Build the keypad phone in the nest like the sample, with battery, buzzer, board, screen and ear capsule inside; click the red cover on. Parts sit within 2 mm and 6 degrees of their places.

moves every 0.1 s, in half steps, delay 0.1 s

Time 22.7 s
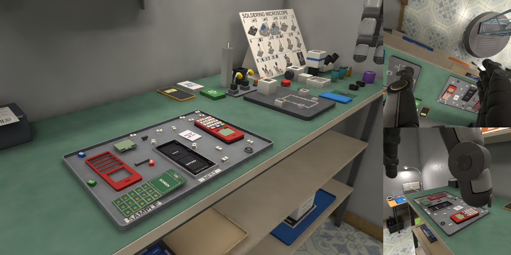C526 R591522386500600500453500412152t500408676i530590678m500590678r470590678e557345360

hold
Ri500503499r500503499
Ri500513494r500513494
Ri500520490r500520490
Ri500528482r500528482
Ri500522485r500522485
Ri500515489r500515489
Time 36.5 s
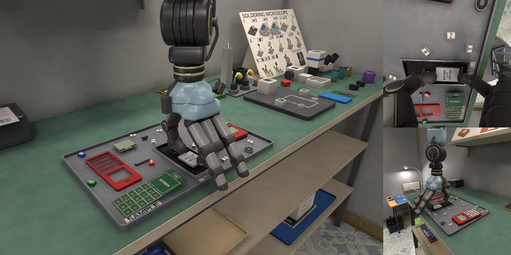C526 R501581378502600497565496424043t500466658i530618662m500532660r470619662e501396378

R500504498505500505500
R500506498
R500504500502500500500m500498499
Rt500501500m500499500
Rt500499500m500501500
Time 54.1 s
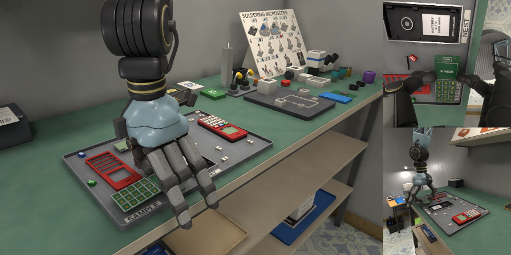C526 R486580356505600504565499424041t500465658i530609669m500530660r470610668e487397374

R501490506500492500500
R503478512500482500500i500502499m500496499
R507476527500460500500i500503498r500502499
R509480539500440500500i500504498m500497499r500503498
R512486550498428502500i500504497r500504497
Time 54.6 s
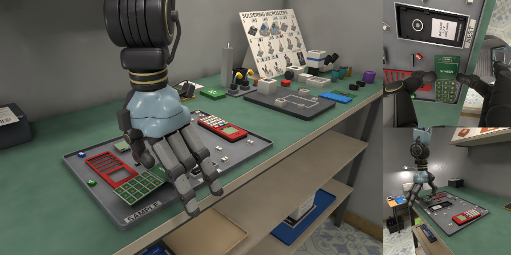C526 R487576359505600505576500435041t500466658i530610668m500530660r470610668e487393372

R514492552498422502500r500503497
R516496554500422500500i500503498r500503498
R512498554500422500500i500503498r500503498
R512502554498422500500
R514504554498422500500i500501499r500502499
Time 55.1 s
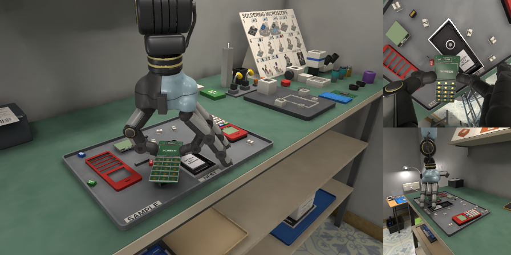C526 R490574373500600505600500503041t500466658i530616664m500530660r470615664e490389373

R514508552500426500500
R510510548500434500500
R506514531500454500500i500501499
R504516517500476500500r500500499
R501514506500490500500r500501499
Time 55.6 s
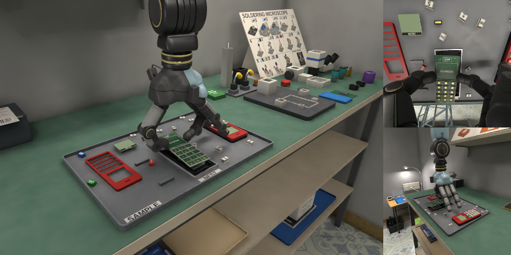C526 R493577386497600503579500562041t500466658i530617663m500530660r470618663e498392376

R500510502
R500506500
R500504500
hold
R500502498
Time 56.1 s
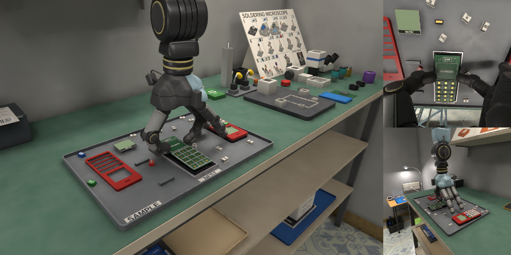C526 R494579387497600503576500565041t500466658i530617663m500530660r470619662e498395377

hold
hold
hold
R502504500498498498500
R502508500498498496500
R500508500
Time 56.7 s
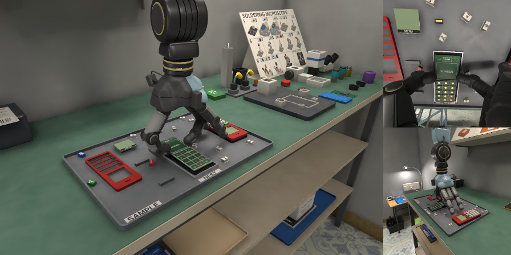C526 R494580387498600503576500565041t500466658i530617663m500530660r470619662e498395377

R500506500
hold
Rt500501500r500499501
Ri500502498m500499500r500501499
Rt500498501i500505496m500503501r500504497
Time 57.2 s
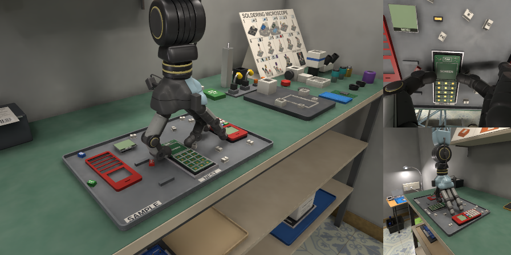C526 R494581387499600502575499566041t500466658i530617663m500530660r470618662e496397377

Rt500496502i500507494m500506502r500506495
Rm500507503
Rt500496502m500507503
Rt500496502m500504502r500501499
R500502498t500496502m500501500
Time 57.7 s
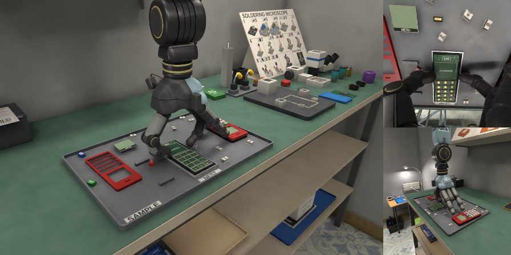C526 R494581387499600502575499566050t500464659i530624657m500537663r470624658e496396377

Rt500496502
Rt500495502m500499499
Rt500495503
R498498498498500496500t500495502
R498492500497500494500
R502494502t500496502
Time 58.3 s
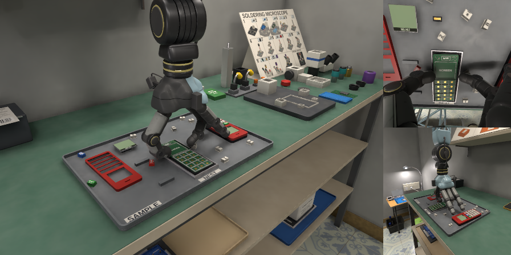C526 R494581387500600502576499566051t500462660i530624657m500536662r470623658e496396377

R507498507t500501500
R511500509
R509500509t500503499
R505498505
R502496500
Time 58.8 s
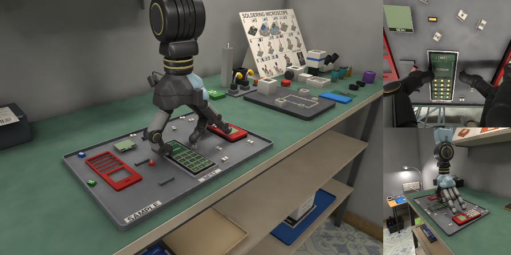C526 R496580389502600501575498566052t500460661i530625657m500536662r470623658e496395377

R500492500
R498492500
R500494500
R500498500
hold
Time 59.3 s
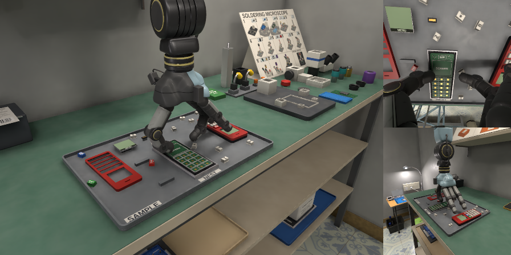C526 R496578389502600501575498566051t500462661i530625657m500536662r470623658e497394376

hold
hold
R500494500t500503497m500496498
R498490500t500501500m500498500
R490486501i500497503m500498500r500499500
R477484503t500501499i500501500m500498499r500501499
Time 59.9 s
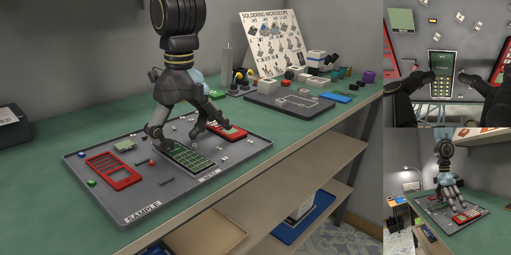C526 R496577389502600501575498566048t500463659i530624657m500534662r470623658e497393376

R451484508t500499500i500500501m500500499
R426488511500500502500t500500499i500498502r500503498
R410494511t500500499i500499500m500501499r500504496
R406500513t500500499i500501499m500501500r500503497e454510482
R406506513498500500500t500501500i500499500m500499500r500499500e454516482
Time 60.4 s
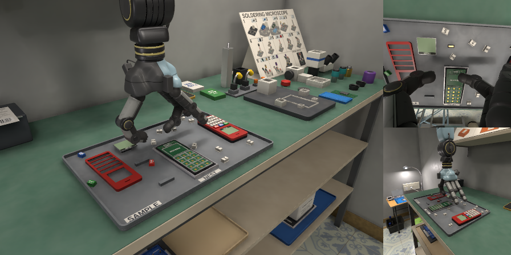C526 R478574392501600501575499566047t500463659i530622659m500534661r470623658e488391373

R416510512t500501500i500503497m500498500r500501499
R441516507500500502500t500500501m500500499
R467518504t500501499i500504497m500499499r500499501
R490516503t500500499i500505496r500501499
R498512500t500499500
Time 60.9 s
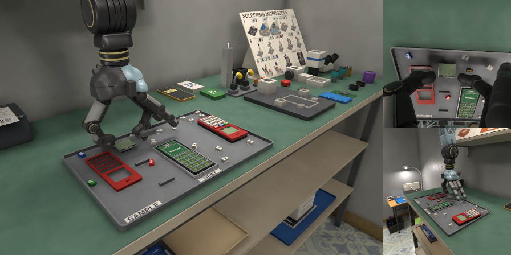C526 R462578394501600500576500566046t500464658i530621660m500533660r470623658e479396369

R500506500t500500501i500501499m500499500r500499501
R500504500t500500501i500499501r500496503
Ri500499501m500499500r500496504
Ri500499501m500499500r500496504
Rt500500499r500497503
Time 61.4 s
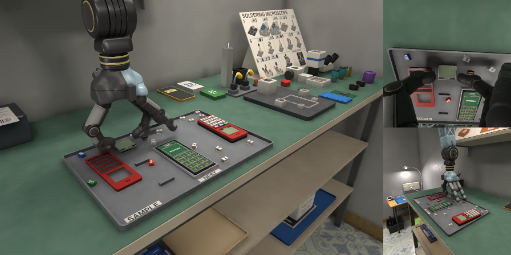C526 R462579394500600500576500566045t500464659i530622660m500532660r470621660e478398369

Rr500498502
Rm500499500r500501499
Rr500501499
Rr500501499
Rt500501500
Rt500502500i500503497m500501500r500507494
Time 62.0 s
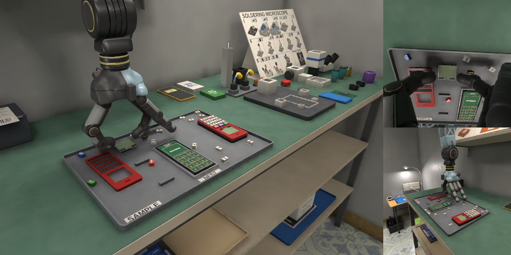C526 R462579394500600500576500566044t500464658i530621660m500531660r470618663e478398369

R502506502t500500501i500502498m500499500r500506495
R504512502i500501499r500504497
R502512502t500501500i500504496m500501500r500503497
R500508500
R500504498
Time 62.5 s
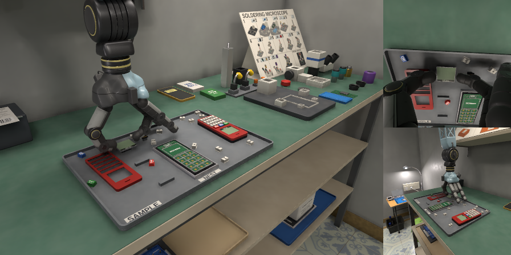C526 R462582394500600500576500565043t500465658i530621660m500531660r470623658e479400370

hold
Ri500505496
Rt500503500i500504497m500499501
Rt500506500m500495501
Rm500495500
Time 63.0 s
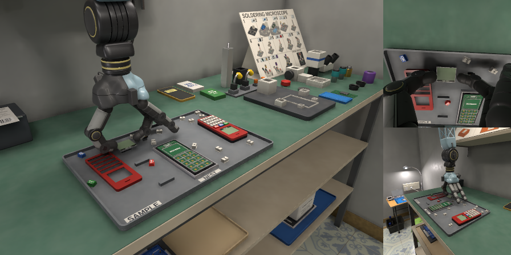C526 R462582394500600500576500566042t500466658i530625657m500532660r470625657e478401370

Rt500501499m500499499r500499501
Rt500501499i500499500m500499499r500497503
Ri500499501r500495504
Ri500499501
hold
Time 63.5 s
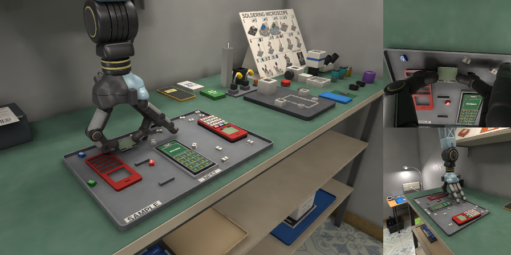C526 R462582394500600500576500566036t500470658i530620661m500529660r470621660e478401370

Rr500498502
R500496500
R502488500i500499500
R508478499
R519470496
R541472491i500498502r500501499
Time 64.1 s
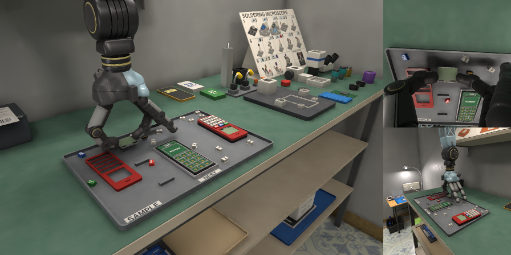C526 R463579394500600500576500565036t500470658i530620661m500529660r470618662e479398370

R566478488
R580488486
R584496486r500499501
R581506484
R572512485i500501499
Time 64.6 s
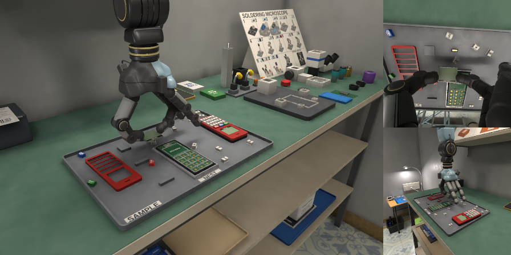C526 R480575391500600500576500566036t500470658i530618663m500529660r470619662e489391373

R552516488r500501499
R529520493
R510516497i500499500
R502510500r500499500
R500506500
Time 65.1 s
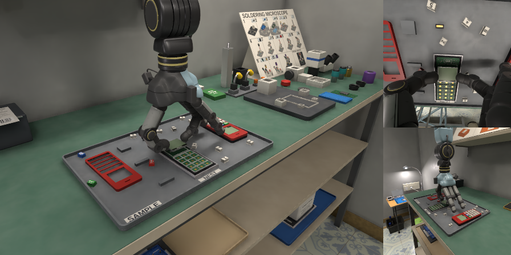C526 R492579389500600500575500566036t500470658i530618662m500529660r470619662e497394377

R500506500
hold
hold
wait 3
R500502498
R500506498
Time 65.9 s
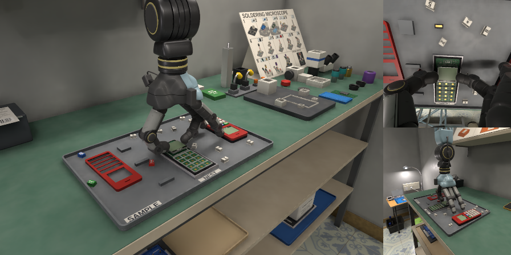C526 R492580389500600500576500566036t500470658i530617662m500529660r470618662e496396377

hold
R500504500
Rm500499500
Rt500499500m500501500
hold
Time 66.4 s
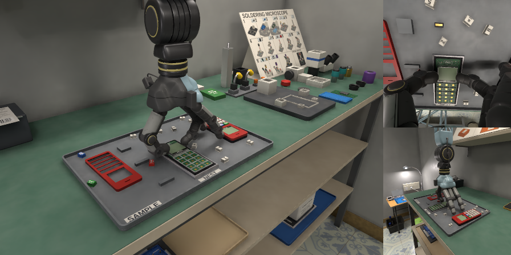C526 R492581388500600500576500566036t500470658i530617662m500529660r470618662e496397377

R500498500t500501500i500507495m500499500r500507495
R500494500t500501500i500504497r500504497
R498488500i500506495r500505496
R491480505t500504500m500496500r500502498
R480472514t500508500m500493500
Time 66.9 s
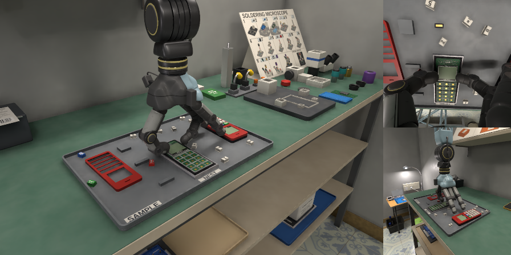C526 R492580389500600500576500565035t500470658i530622659m500528660r470622659e496395377

R460476531t500509500i500501499m500495500
R438484549t500503500m500495500
R426496558t500501500m500495500
R429506554t500501500e478526497
R451512538t500502500
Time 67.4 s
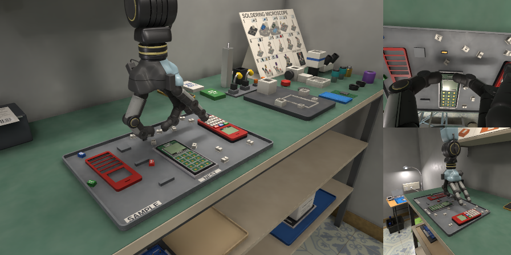C526 R479575398500600500576500565021t500477658i530624657m500521660r470625657e492393374

R473516523t500499500i500500501r500499501
R489516509t500500499i500497503m500498499r500497503
R496510502t500502500i500501500m500499500r500501500
R500506498t500501500i500499501r500499501
R502504498t500501500i500498502m500499500r500499501
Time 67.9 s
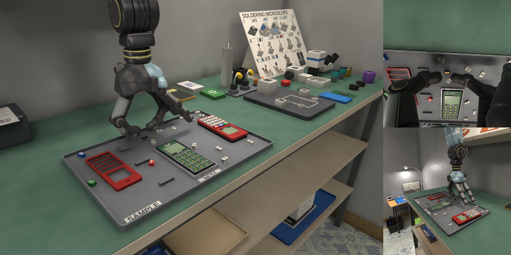C526 R472579404500600500576500566017t500477658i530624658m500518660r470624658e489399375

Ri500500499m500500501r500500499
Rt500501500i500503497m500501500r500503497
R500500500
Ri500505496r500505496
Rt500501500
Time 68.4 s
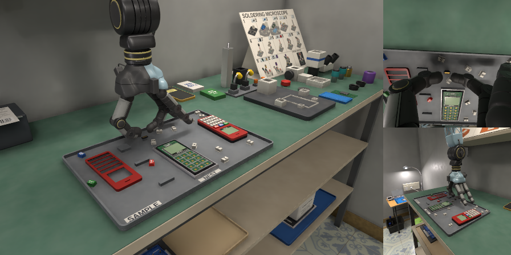C526 R472579404500600500576500566016t500479658i530621660m500518660r470621660e489399375

Ri500503497r500503497
hold
hold
R500506500
R500512500
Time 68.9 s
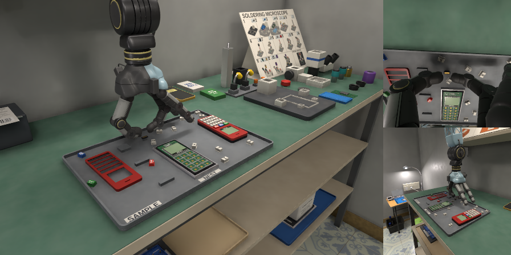C526 R472579404500600500576500566015t500480658i530625657m500518660r470625656e489399375

R500512500
R500508502
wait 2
Rt500501500m500499500
Rt500505500m500495500
hold
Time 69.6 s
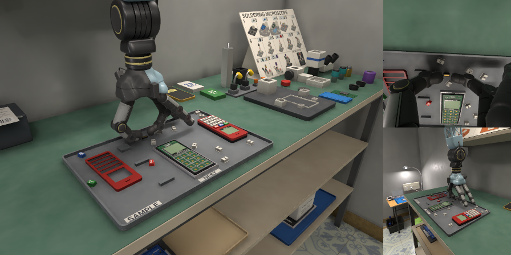C526 R472582404500600500576500566015t500480658i530625657m500518660r470625656e489402375

Rt500499500m500499500
Rt500500499i500497503m500499500r500497503
Ri500495504m500499499r500495504
Rt500501500i500495505r500494505
Ri500502498m500499500r500502498
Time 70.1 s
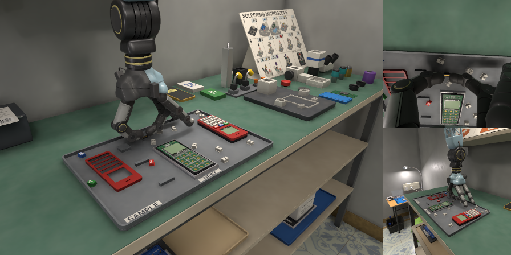C526 R472582404500600500576500566009t500482657i530622660m500515660r470622660e489402375

Ri500503497r500504497
Ri500501499m500499500r500501499
Ri500497502r500497503
Ri500496503
Ri500496503r500496503
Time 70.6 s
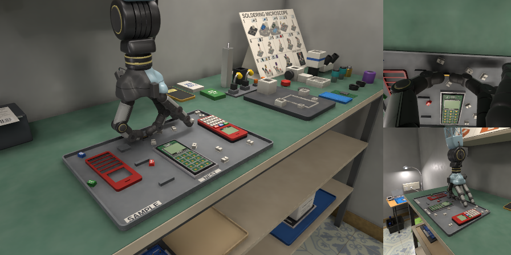C526 R472582404500600500576500566009t500482658i530621660m500514660r470622659e489402375

R500496500i500498502r500499500
R502490498
R507478495i500499501r500499500
R513470492
R531474480r500498502
